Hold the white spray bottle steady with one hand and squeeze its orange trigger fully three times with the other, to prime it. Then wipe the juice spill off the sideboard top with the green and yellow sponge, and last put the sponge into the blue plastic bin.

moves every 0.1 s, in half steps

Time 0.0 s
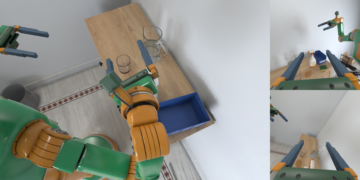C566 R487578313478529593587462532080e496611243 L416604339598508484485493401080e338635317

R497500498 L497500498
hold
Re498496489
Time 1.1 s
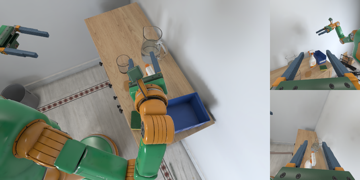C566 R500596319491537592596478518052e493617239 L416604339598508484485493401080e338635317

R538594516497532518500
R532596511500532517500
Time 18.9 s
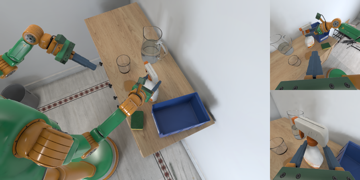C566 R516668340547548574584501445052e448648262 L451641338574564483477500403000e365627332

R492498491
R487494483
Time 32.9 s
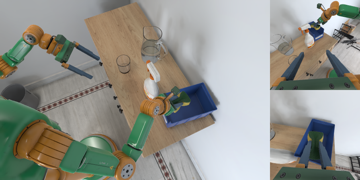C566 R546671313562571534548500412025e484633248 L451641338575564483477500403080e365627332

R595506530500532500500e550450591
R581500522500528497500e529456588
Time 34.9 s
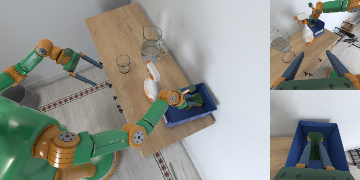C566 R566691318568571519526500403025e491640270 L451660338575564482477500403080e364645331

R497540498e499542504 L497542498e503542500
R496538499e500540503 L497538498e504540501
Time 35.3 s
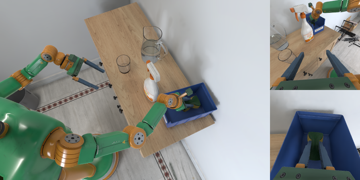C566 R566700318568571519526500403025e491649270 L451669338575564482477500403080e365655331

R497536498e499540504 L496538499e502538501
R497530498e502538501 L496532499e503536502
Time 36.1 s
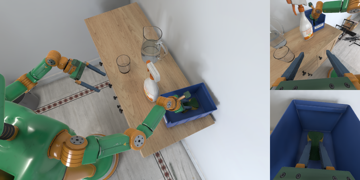C566 R566706318568571519526500403025e491657269 L451677338575564483477500403080e365663332

R497504498500500500540
R497504498500500500540 L498500499
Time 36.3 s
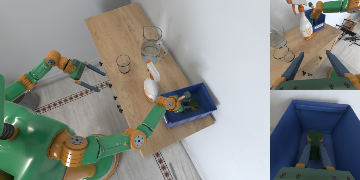C566 R566707318568570519526500403034e491657269 L451677338575564483477500403080e365663332

R497502498500500500539
hold
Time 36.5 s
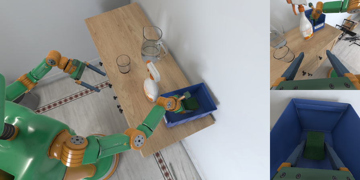C566 R566707318568571519526500403073e491658269 L451677338575564482477500403080e365663332

hold
hold
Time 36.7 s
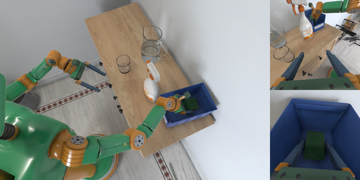C566 R566707318568571519526500403073e491658269 L451677338575564482477500403080e365663332

R494496498
R492488497
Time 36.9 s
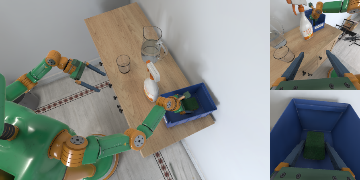C566 R566707318568571519526500403073e491658269 L451677338575564483477500403080e365663332

R488476496e509490484
R480460493e516480472
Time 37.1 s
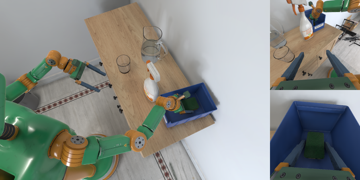C566 R565704318568570519526500403073e492657267 L451677338575564482477500403080e365663332

R474446488e520472463
R466428485e521468461
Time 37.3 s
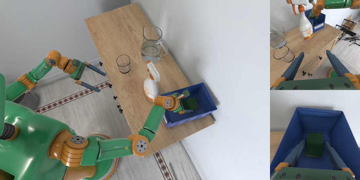C566 R563698317569570519526500403073e495654262 L451677338575564482477500403080e365663332

R462416484e518466466
R460410483
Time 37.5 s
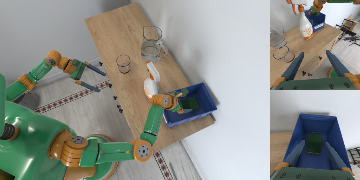C566 R558689316569570519526500404073e497650257 L451677338575564482477500403080e365663332

R462410484500502500500
R463414486
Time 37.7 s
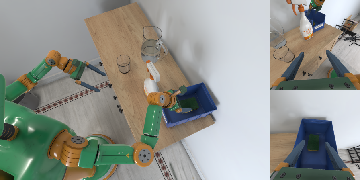C566 R554679314569570519526500403073e498646255 L451677338575564482477500403080e365663332

R465418487
R471434489
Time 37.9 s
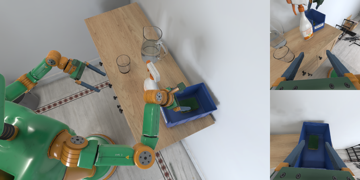C566 R550671313569570519526500403073e499643254 L451677338575564482477500403080e365663332

R480454490
R489474495
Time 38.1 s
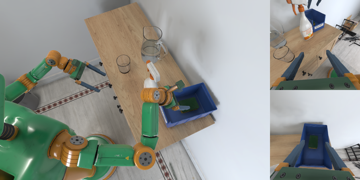C566 R548665312569570519526500403073e499641254 L451677338575564482477500403080e365663332

hold
hold
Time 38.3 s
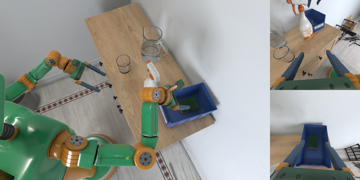C566 R548664312568571519526501403073e499641254 L451677338575564482477500403080e365663332

hold
hold
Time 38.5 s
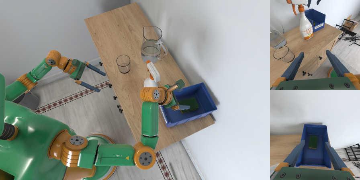C566 R548665312568571519526500403073e499641254 L451677338575564482477500403080e365663332

hold
hold
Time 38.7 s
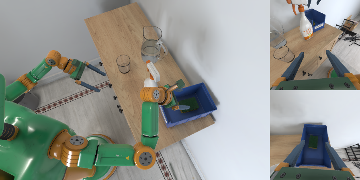C566 R548664312568571519526500403073e499641254 L451677338575564483477500403080e365663332

hold
hold
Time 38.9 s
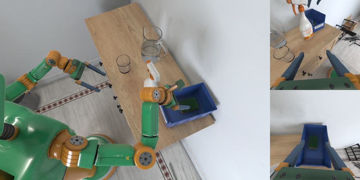C566 R548664312568571519526500403073e499641254 L451677338575564483477500403080e365663332

hold
hold
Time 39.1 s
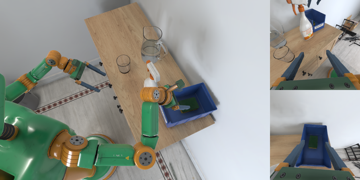C566 R548665312568571518526500403073e499641254 L451677338575564483477500403080e365663332

hold
hold
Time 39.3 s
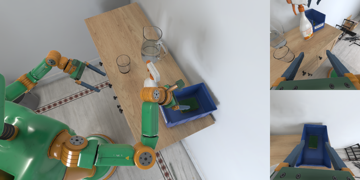C566 R548664312568571519526500403073e499641254 L451677338575564482477500403080e365663332

hold
hold
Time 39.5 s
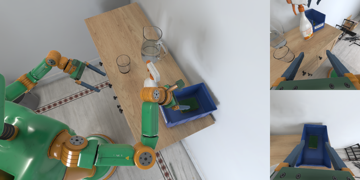C566 R548664312568571519526500403073e499641254 L451677338575564483477500403080e365663332

hold
hold
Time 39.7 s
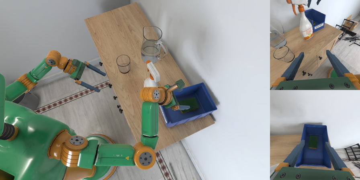C566 R548665312568571519526500403073e499641254 L451677338575564483477500403080e365663332

done
